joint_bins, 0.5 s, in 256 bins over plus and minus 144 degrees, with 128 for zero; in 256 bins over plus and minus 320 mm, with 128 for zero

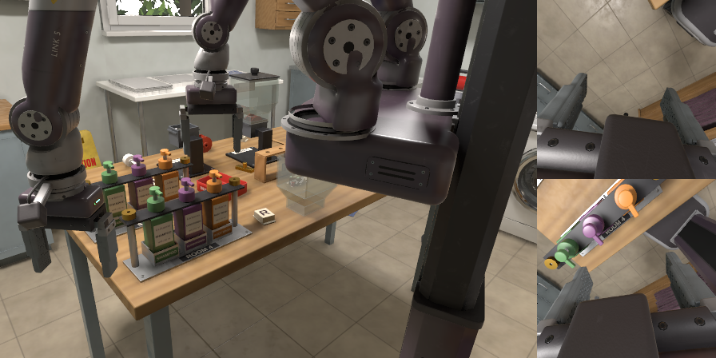R joints -42 22 33 93 1 31 89, 345 71 259, 0 1 -100, -74 -67 -1, 94. L joints 35 33 39 90 1 18 -101, 364 398 164, 1 0 -100, -91 -41 0, 94. Torso joints 883. Base. Camera -103 690 521, 41 -82 -40, -88 -46 3

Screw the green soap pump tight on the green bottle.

128 126 129 131 128 127 128 254 128 128 128 128 128 128 128 254 128 128 128 128
